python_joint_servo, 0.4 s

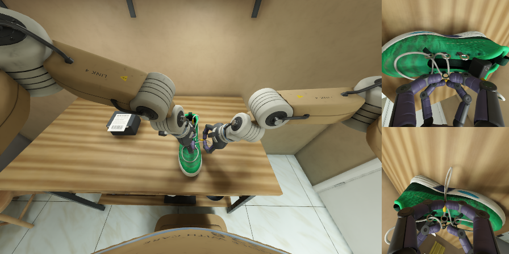R joints 92 25 -99 115 -55 -28 -14, 427 -56 72, 41 39 -82, -89 -1 -45, 1, tips 0 -9 130, 0 8 131. L joints 111 0 -112 104 -53 -13 12, 416 -12 94, 37 -28 -88, 93 5 38, 13, tips 0 15 130, 0 -14 131. Torso joints 452. Base. Head 0 48. Camera 105 -1 520, 67 0 -75, 0 -100 0
right.servo_j([1.602, 0.430, -1.730, 2.005, -0.962, -0.493, -0.243])
right.gripper.move(0.001)
right.move_thumb(0.000, -0.009, 0.130)
right.move_index(0.000, 0.008, 0.131)
left.servo_j([1.930, 0.008, -1.957, 1.818, -0.927, -0.224, 0.216])
left.gripper.move(0.013)
left.move_thumb(0.000, 0.015, 0.130)
left.move_index(0.000, -0.014, 0.131)
torso.move(0.452)
base.move(0.000, 0.000, 0.000)
head.move(-0.002, 0.837)

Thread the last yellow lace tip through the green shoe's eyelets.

right.servo_j([1.626, 0.371, -1.731, 1.993, -1.027, -0.499, -0.157])
right.gripper.move(0.000)
right.move_thumb(0.000, -0.006, 0.128)
right.move_index(0.000, 0.001, 0.126)
left.move_index(0.000, -0.015, 0.130)
head.move(-0.002, 0.835)
